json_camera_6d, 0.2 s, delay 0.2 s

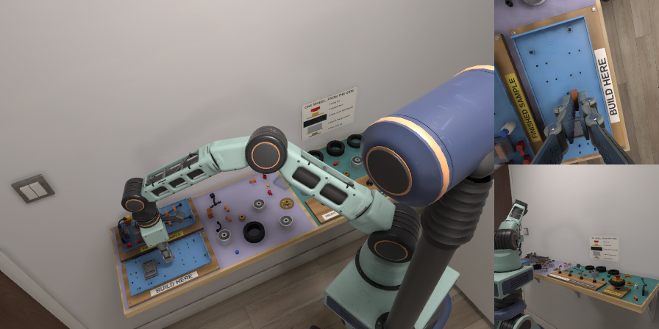R -243 276 1082, 12 71 69, 39 61 -69, 8. Base. Camera 1005, -11 -71 -70
{"arm": {"position": [-0.243, 0.276, 1.082], "rotation": [0.914, -0.352, 0.201, 0.387, 0.610, -0.691], "gripper": 0.008}, "base": [0.000, 0.000, 0.000]}

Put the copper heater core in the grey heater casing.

{"arm": {"position": [-0.243, 0.276, 1.082], "rotation": [0.914, -0.352, 0.201, 0.387, 0.611, -0.691], "gripper": 0.000}, "base": [0.018, 0.053, 0.002]}
